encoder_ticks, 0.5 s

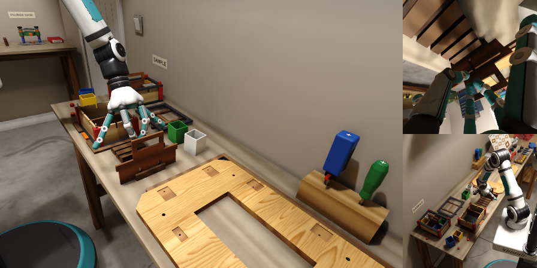R joints 42 36 119 -75 28 127, 371 -429 109, -10 -52 -85, -15 -83 53, 13, tips 0 -15 146, 113 -37 129, 8 12 146, -8 12 146, -108 -35 133. Torso joints 798. Base. Camera 19 -942 484, 68 53 -51, 64 -77 7
2524,2452,3398,1194,2366,3497,13,0,-15,146,113,-37,129,8,12,146,-8,12,146,-108,-35,133,798,0,0,2048

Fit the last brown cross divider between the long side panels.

2551,2521,3358,1121,2344,3554,13,0,-15,146,112,-36,130,9,11,147,-8,12,146,-112,-36,130,798,0,0,2048
